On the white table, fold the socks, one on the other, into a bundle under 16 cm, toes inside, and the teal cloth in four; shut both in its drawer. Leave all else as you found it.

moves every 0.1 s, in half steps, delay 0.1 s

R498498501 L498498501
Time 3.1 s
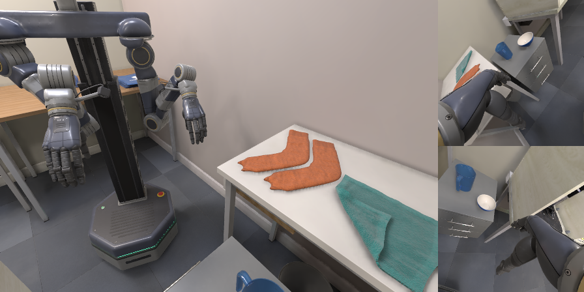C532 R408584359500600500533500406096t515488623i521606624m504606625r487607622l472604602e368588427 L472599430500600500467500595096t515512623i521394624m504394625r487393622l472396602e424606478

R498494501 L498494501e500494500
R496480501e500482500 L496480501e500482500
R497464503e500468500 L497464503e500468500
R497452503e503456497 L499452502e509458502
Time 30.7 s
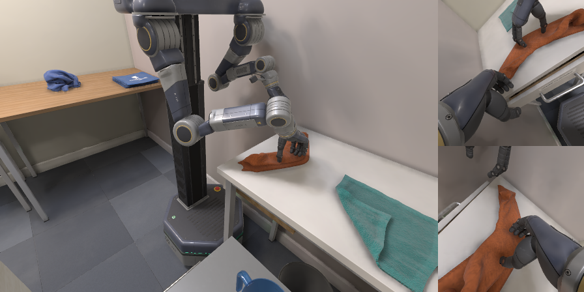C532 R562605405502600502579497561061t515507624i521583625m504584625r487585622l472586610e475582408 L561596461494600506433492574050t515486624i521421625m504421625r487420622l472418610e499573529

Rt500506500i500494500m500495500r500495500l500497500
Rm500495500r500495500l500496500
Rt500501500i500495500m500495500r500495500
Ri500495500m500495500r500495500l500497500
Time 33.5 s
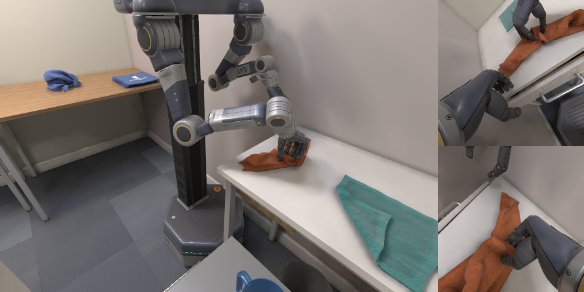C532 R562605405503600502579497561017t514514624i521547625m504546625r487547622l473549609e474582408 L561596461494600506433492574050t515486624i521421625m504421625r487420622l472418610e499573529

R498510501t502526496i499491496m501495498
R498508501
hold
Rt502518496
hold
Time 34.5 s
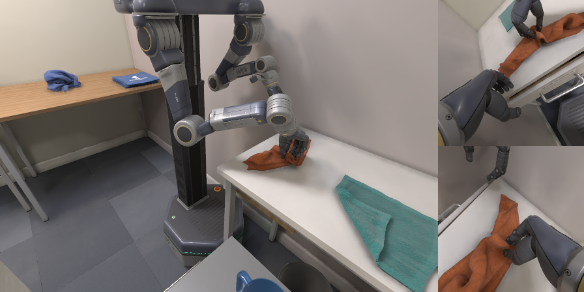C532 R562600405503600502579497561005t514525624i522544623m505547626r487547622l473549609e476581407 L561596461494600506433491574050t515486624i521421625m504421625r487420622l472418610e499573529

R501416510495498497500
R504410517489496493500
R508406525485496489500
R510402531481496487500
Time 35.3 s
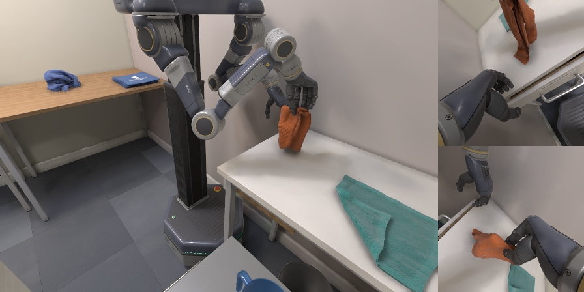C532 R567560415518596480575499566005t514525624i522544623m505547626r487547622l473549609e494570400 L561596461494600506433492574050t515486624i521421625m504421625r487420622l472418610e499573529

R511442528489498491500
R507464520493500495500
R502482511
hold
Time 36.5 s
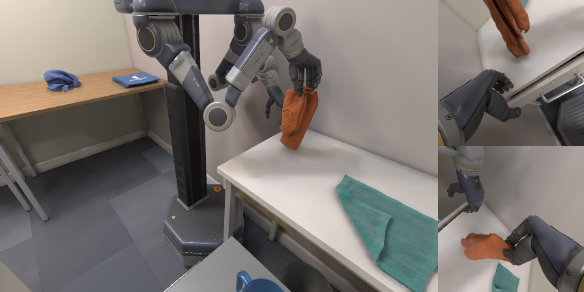C532 R569551419523594475574500567005t514525624i522544623m505547626r487547622l473549609e500564400 L561596461494600506433492574050t515486624i521421625m504421625r487420622l472418610e499573529

hold
hold
hold
hold
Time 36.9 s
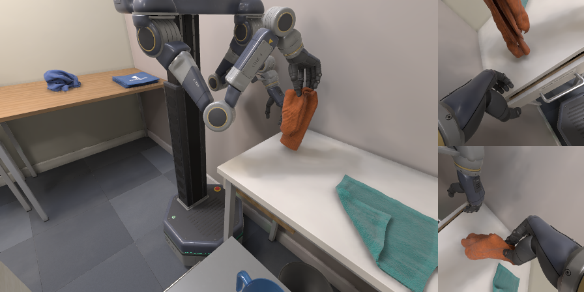C532 R569551419523594475574500567005t514525624i522544623m505547626r487547622l473549609e500565400 L561596461494600506433492574050t515486624i521421625m504421625r487420622l472418610e499573529

hold
hold
hold
hold
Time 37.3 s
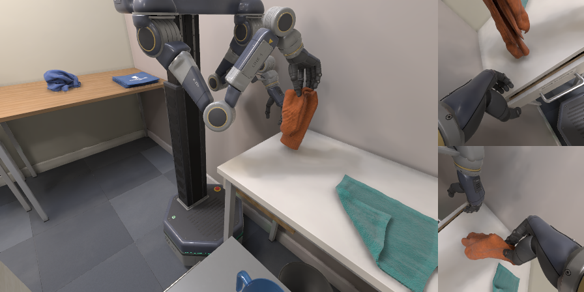C532 R569551419523594475574500567005t514525624i522544623m505547626r487547622l473549609e500565400 L561596461494600506433492574050t515486624i521421625m504421625r487420622l472418610e499573529

hold
hold
hold
hold
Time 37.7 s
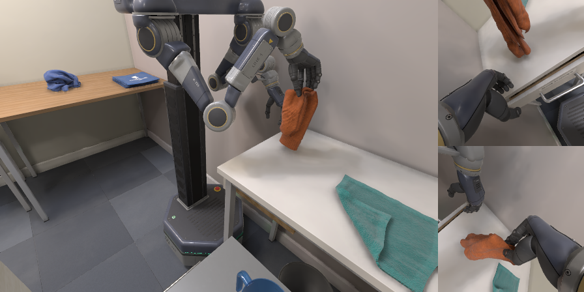C532 R569551419523594475574500567005t514525624i522544623m505547626r487547622l473549609e500565400 L561596461494600506433492574050t515486624i521421625m504421625r487420622l472418610e499573529

R502510506
R510526512
R524542525
R534556534
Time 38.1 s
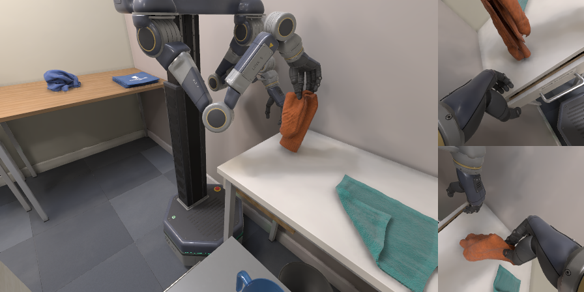C532 R572556422522594475574500567005t514525624i522544623m505547626r487547622l473549609e498567402 L561596461494600506433492574050t515486624i521421625m504421625r487420622l472418610e499573529

R542564540
R546566545
R548566546
R548566546
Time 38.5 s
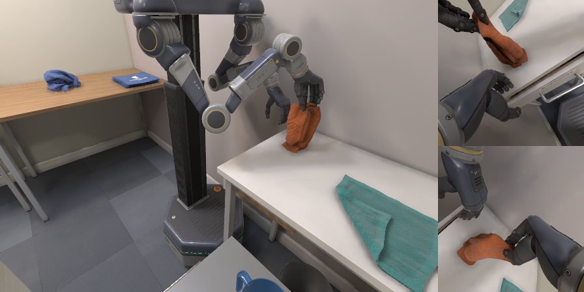C532 R582571431522594475574500567005t514525624i522544623m505547626r487547622l473549609e497570407 L561596461494600506433492574050t515486624i521421625m504421625r487420622l472418610e499573529

R548564546
R542562543
R526548528505504493500
R505530509511508491500
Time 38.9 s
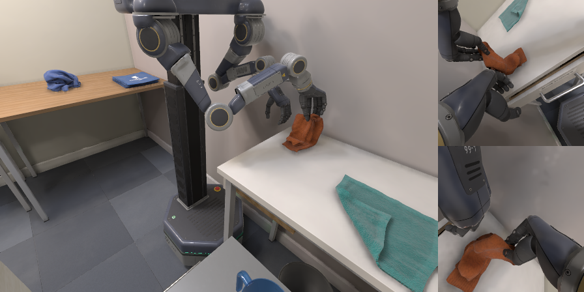C532 R592584440523594476575499566005t514525624i522544623m505547626r487547622l473549609e497571411 L562596461494600506433492574050t515486624i521421625m504421625r487420622l472418610e499573529

R479510481518512487500
R456498461523514483500
R443502452521516482500
R436514450521516482500
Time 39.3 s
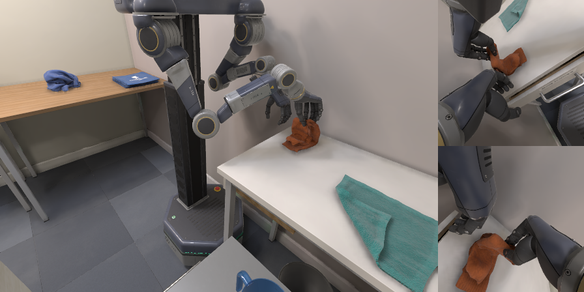C532 R584586434532594487580480557005t514525624i522544624m505547626r487547622l473549609e482580412 L561596461494600506433492574050t515486624i521421625m504421625r487420622l472418610e499573529

R437524451521516485500
R441532456520516486500t503519496i498494497m500495497
R452536462518514487500t502517497i498498499m500498498r500502500l499502501
R463534469515510490500t502512499i499507501m499506499r500506499l498507501
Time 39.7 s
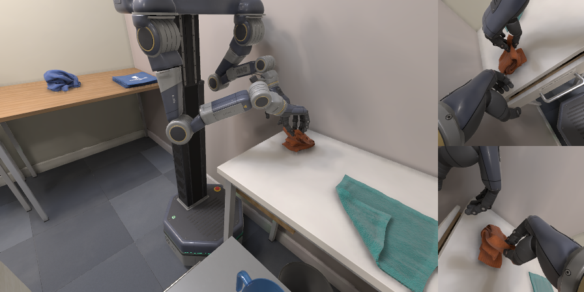C532 R572593424542591497583463543005t513526624i521545624m504548626r487548622l473550609e461587419 L561596461494600506433492574050t515486624i521421625m504421625r487420622l472418610e499573529

R473524478510506494500t502507500i500515502m500510499r500511500l499510500
R484514487507504496500t502509500i501514502m500508499r500509500l501507500
R491506492t502500500i500517500m500513499r500512500l501509500
R493502495t501502499i500510498m500508499r500505500l501506500
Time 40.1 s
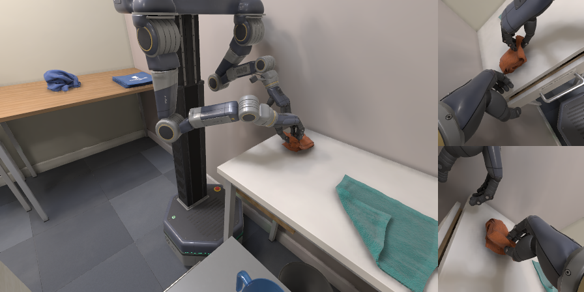C532 R568597420545589501583458537013t515533625i521561626m504560625r487560622l472560610e454588423 L561596461494600506433492574050t515486624i521421625m504421625r487420622l472418610e499573529

Rt501493500i500509499m500510500r500509500l500507500
R496498498t500496500i500501500m500502501r500504500l500505500
R493498498t500490501i500506501m500507501r500509500l500510500
R493500498t500495500i500502500m500503500r500505500l500507500
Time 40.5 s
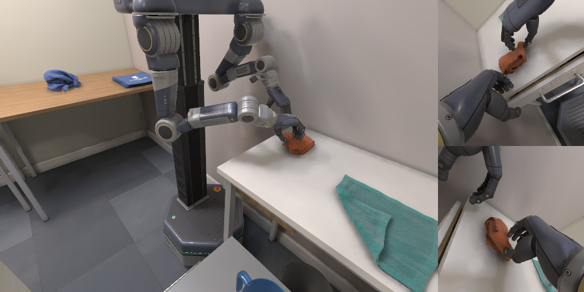C532 R568596420545589501583458537027t515527625i521569625m504569625r487568622l472569610e454588424 L561596461494600506433492574050t515486624i521421625m504421625r487420622l472418610e499573529

R495500497t500492500i500505500m500506500r500507500l500508500
Ri500503500
R496498498
hold
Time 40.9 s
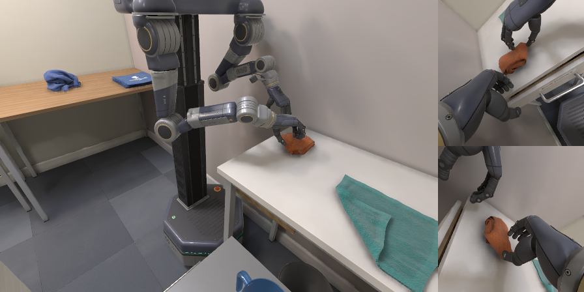C532 R567596419545589501583458537039t515520625i521573625m504574625r487575622l472576610e453588424 L561596461494600506433492574050t515486624i521421625m504421625r487420622l472418610e499573529

R497500500
hold
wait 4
R489490493500504503500i500501500m500501500l500501500
R480480483501510507500t500499500r500501500
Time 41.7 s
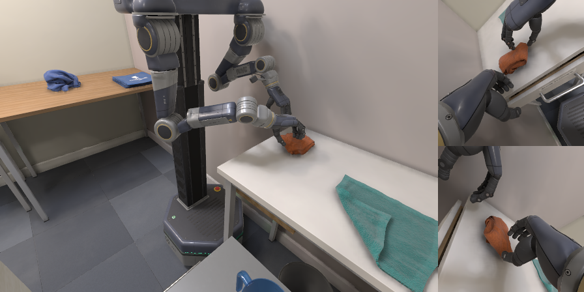C532 R567596419545590501583458537040t515519625i521574625m504574625r487575622l472577610e453588424 L561596461494600506433492574050t515486624i521421625m504421625r487420622l472418610e499573529

R471470472505516512500i500501500
R466462463507522518500
R475464461507526518500
R487474464507530515500
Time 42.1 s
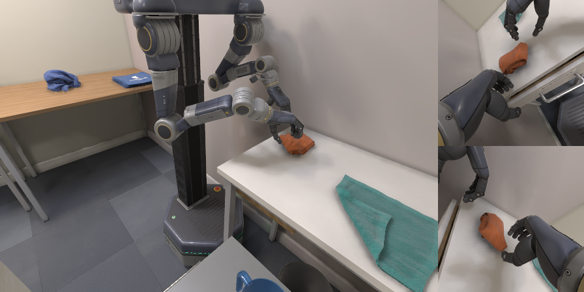C532 R560590412535594499591466523042t515518625i521575625m504575626r487576622l472577610e455588423 L561596461494600506433492574050t515486624i521421625m504421625r487420622l472418610e499573529

R501484467506532513500
R512490471505534509500
R516494473507534508500
R516494473507534508500
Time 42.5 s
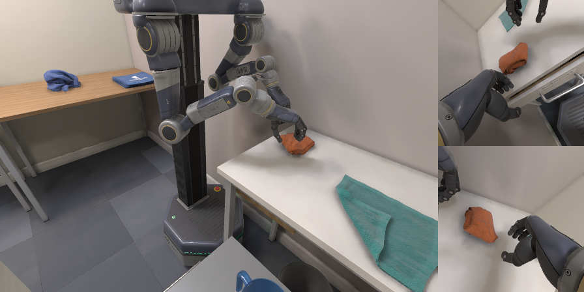C532 R560587405527596497596473501042t515518625i521575625m504575626r487576622l472577610e459587420 L561596461494600506433492574050t515486624i521421625m504421625r487420622l472418610e499573529

R515494471507536508500
R515494471507536508500
R516494473507534508500
R516494473507534508500
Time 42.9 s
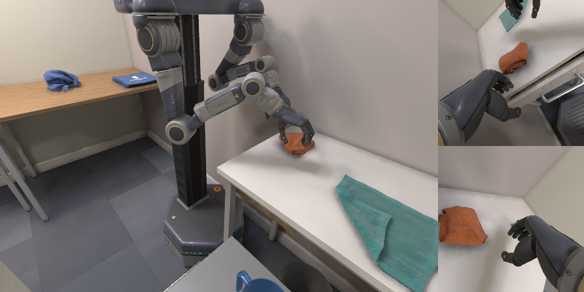C532 R564586398519598496594481470042t515518625i521575625m504575626r487576622l472577610e468585415 L561596461494600506433492574050t515486624i521421625m504421625r487420622l472418610e499573529

R515494471507534508500
R515494471507534508500
R523498472505536506500
R535504473505536503500
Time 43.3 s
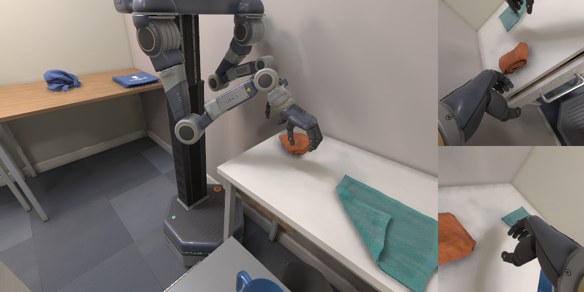C532 R568585391512599497583488446042t515518625i521575625m504575626r487576622l472577610e478582412 L561596461494600506433492574050t515486624i521421625m504421625r487420622l472418610e499573529

R549510471506534500500
R562516471507534496500
R569520473505536493500
R572522473505536493500
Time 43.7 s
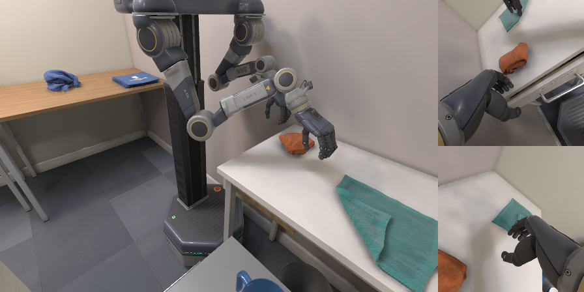C532 R580588384512599499565492425042t515518625i521575625m504575626r487576622l472577610e490576410 L561596461494600506433492574050t515486624i521421625m504421625r487420622l472418610e499573529

R572522473505534493500
R569522473505534493500
R559526473505530493500
R546530474503524495500
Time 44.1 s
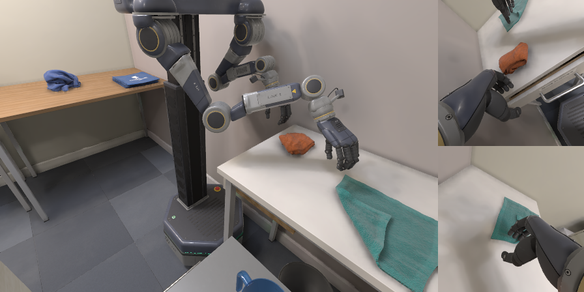C532 R595593379515599499545493411042t515518625i521575625m504575626r487576622l472577610e500569410 L561596461494600506433492574050t515486624i521421625m504421625r487420622l472418610e499573529

R529532475500518497500
R515532477500514497500
R504526483500508497500
R499518490499504498500
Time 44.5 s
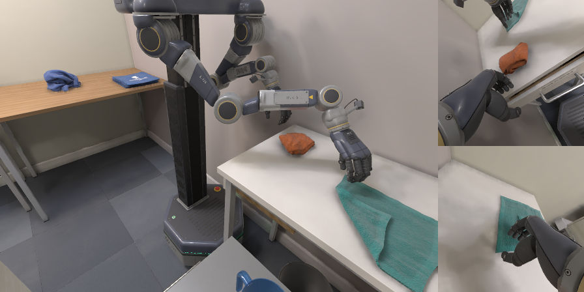C532 R603601373517599499531493405042t515518625i521575625m504575626r487576622l472577610e507561410 L561596461494600506433492574050t515486624i521421625m504421625r487420622l472418610e499573529

hold
R499500498
hold
hold
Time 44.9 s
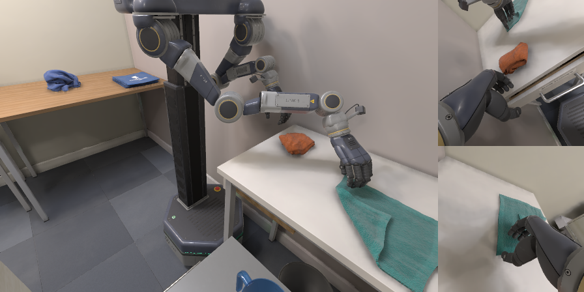C532 R603602372517598498529493405042t515518625i521575625m504575626r487576622l472577610e508561410 L561596461494600506433492574050t515486624i521421625m504421625r487420622l472418610e499573529

R497500500
R497510500
R497518500
R498520501
R498518501
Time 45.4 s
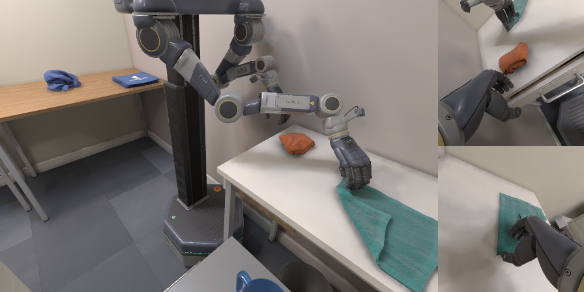C532 R603605372517598498530492405042t515518625i521575625m504575626r487576622l472577610e508561410 L561596461494600506433492574050t515486624i521421625m504421625r487420622l472418610e499573529

R498516501
R496514501
R496510501501502502500
hold
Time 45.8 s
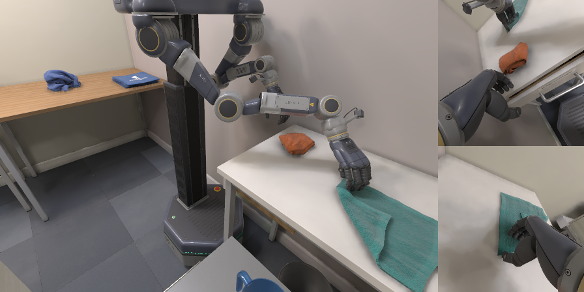C532 R603605372518598498530492405041t515519624i521575625m504576625r487576622l472577610e508561410 L561596461494600506433492574050t515486624i521421625m504421625r487420622l472418610e499573529

hold
Rt501504500i500495500m500496500r500495500l500498500
Rm500495500l500497500
R496508501t501505500i500495500m500495500r500494500l500496500
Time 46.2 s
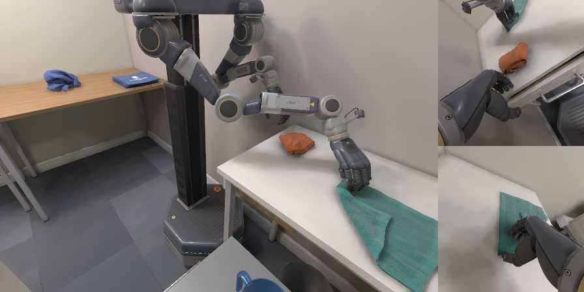C532 R603605372518598498529493405040t514519624i521574626m504575625r487575622l472577610e508561410 L561596461494600506433492574050t515486624i521421625m504421625r487420622l472418610e499573529

Rt500504500i500494500m500495500r500494500l500496500
Rt500504500m500495500r500494500l500496500
Rt500504500i500494500m500495500r500494500l500496500
Rt500504500i500494500m500495500r500494500l500495500
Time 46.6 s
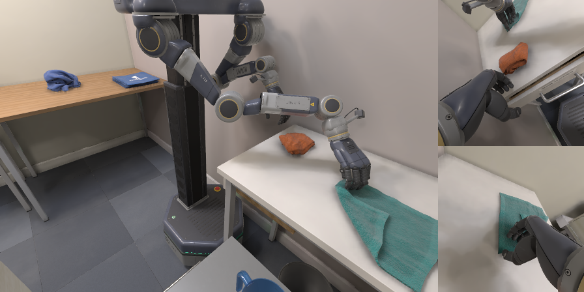C532 R604605372518598498529493405028t515524624i521566626m504568625r487567622l472571610e508561410 L561596461494600506433492574050t515486624i521421625m504421625r487420622l472418610e499573529

R496510501t499504500i500494500m500495500r500494500l500494500
Rt499504500i500494500m500495500r500494500l500494500
Rt499504500i500494500m500495500r500494499l501494500
Rt500505500i500494500m500496500r500494499l501494500
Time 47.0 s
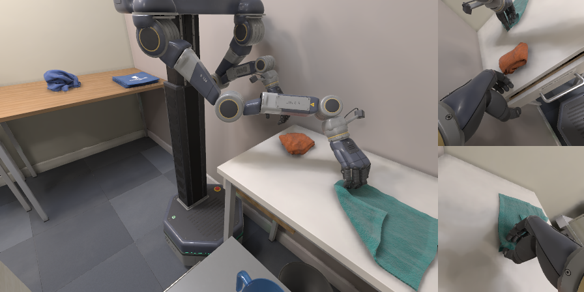C532 R604605372518598497529492405017t515528624i521559626m504562625r487561622l472564610e508561410 L561596461494600506433492574050t515486624i521421625m504421625r487420622l472418610e499573529

Rt500505500i500493499m500496500r500494500l500494500
Rt500505500i500493499m500496500r500495500l500494500
Rt500505500i500494499m500496501r500495500l500494499
Rt500505500i500495499m500496501r500494500l500494499
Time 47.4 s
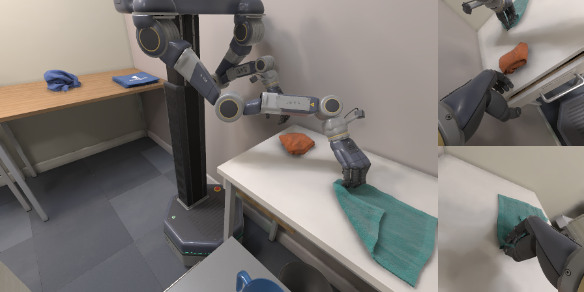C532 R604605372518598497529492405007t515533625i521552626m504558625r487555622l472558610e508561410 L561596461494600506433492574050t515486624i521421625m504421625r487420622l472418610e499573529

Rt500506500m500496501l500494500
Rt500508499m500495500r501495500
Rt500504499m500495500
Ri499498499m500495500
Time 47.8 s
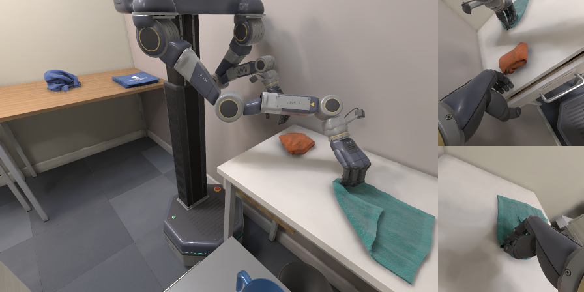C532 R604605371518598497529492405002t515535626i522551626m504552625r487549622l472550610e508561410 L561596461494600506433492574050t515486624i521421625m504421625r487420622l472418610e499573529

Rt500506499m500499500l500499500
Rt501512497i499494498m500500499
R494510505t501519494i499491496m500498498
Rt502522492i499488495m500496498
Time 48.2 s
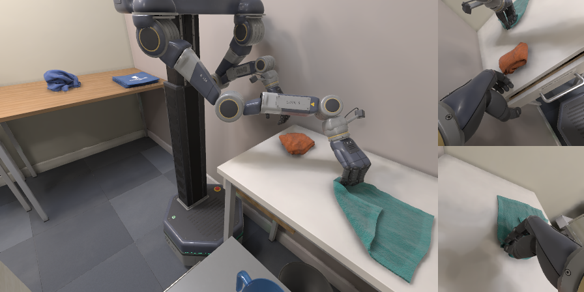C532 R604605372518598497529492405000t515536625i521552626m504551625r488547622l472549610e508561410 L561596461494600506433492574050t515486624i521421625m504421625r487420622l472418610e499573529

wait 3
R496510501
hold
Lt500499500m500501500r500501500l500499500
R488506505501498502500 L500496497t500498500i500501500r500504500l500504500
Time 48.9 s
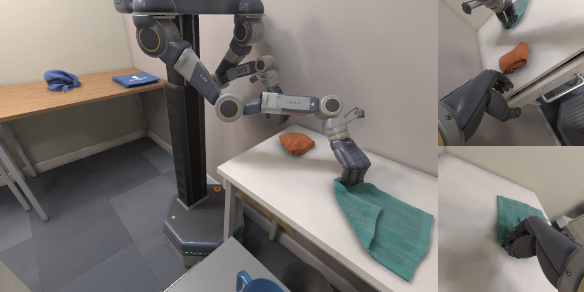C532 R604605372518598497529492405000t515537625i523551626m504550625r488547622l472549610e508561410 L561596461494600506433492574050t515486624i521421625m504421625r487420622l472418610e499573529

R479498510503492503500 L506492492t500493499i500503500m500502499
R463490516504486505500 L513486484499502498500t500497500i500504500m500503500l500502500
R446482520504478507500 L519480476497504497500t500496500i500502500m500502500l500501500
R435480519501472507500 L522474470496506495500t501490499i500505500m500504500
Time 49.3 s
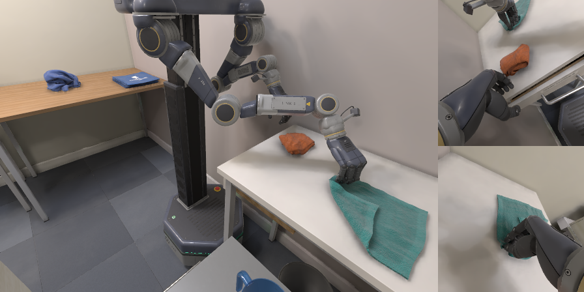C532 R598604374515599500537495407000t515538625i523551626m504550625r488547622l472549610e501568410 L564594459495600506434492575043t515481624i521424625m504424625r487424622l472422610e504578524

R428486514499468508500 L524470469495508494500t500498500i500501500m500501500
R424494507497466508500 L526470469492512494500t500503500
R423498500497464508500 L529472467493514495500
R427500494495464507500 L531474463495516497500
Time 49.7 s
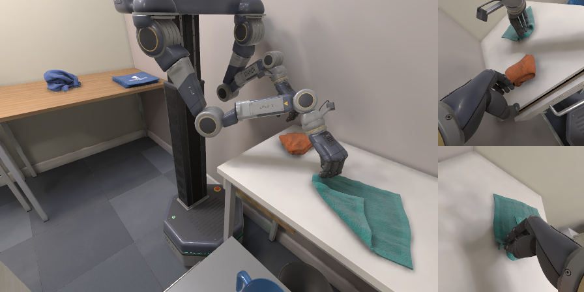C532 R584602377509600502556496417000t515538625i523551626m504550625r488547622l472549610e490576410 L569588452499600502438498579037t515478624i521426625m504425625r487424622l472422610e512583516

R428498490495464507500 L533474461495518497500
R430498486495464507500 L534478460496518495500
R430500483495464504500 L536480459497518497500
R433500481497464503500 L534484457499516498500
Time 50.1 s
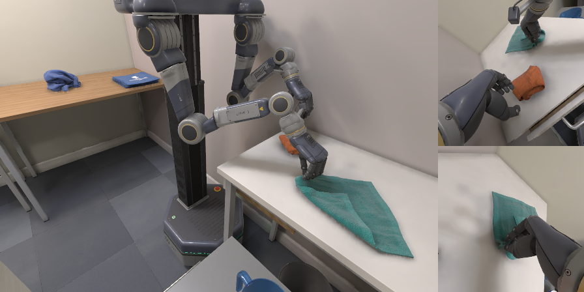C532 R566602374504600500579497439000t516538625i523552626m504550625r488547622l472549610e473583412 L578582442501600498451502587041t515481624i521425625m504425625r487424622l472422610e528588498

R439500478498466501500 L533490453499516498500
R452498481498472501500 L529496460499514498500
R467498486498480501500 L519498473497510500500
R482500494500490500500 L510498487
